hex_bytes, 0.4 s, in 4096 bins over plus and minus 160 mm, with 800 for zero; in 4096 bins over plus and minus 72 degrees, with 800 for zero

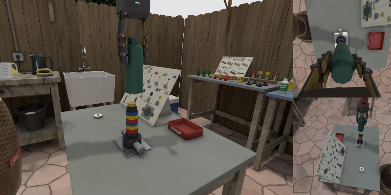R -41 14 515, 1 100 0, 87 -1 49, 57. Base. Camera 338, 1 27 96, 100 -2 0

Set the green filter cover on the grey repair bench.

5C5941A8480C804C43A27800800800
